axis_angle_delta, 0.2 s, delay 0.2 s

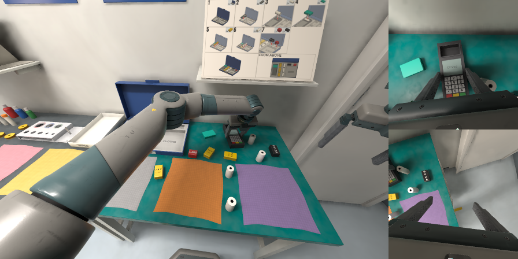R 479 -472 209, 15 -7 -99, -42 -91 0, 128. L 720 -163 32, 34 6 -94, 17 -98 0, 78. Base. Head 6 40. Camera 140 6 548, 76 8 -65, 11 -99 0

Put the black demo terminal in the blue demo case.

right position: 0.0 0.0 0.0
left position: -0.8 -0.1 2.3; rotation: -0.53 -0.80 0.29 0.1; gripper: 6.8
base: 0.0 0.0 0.0
head: -0.1 -0.1
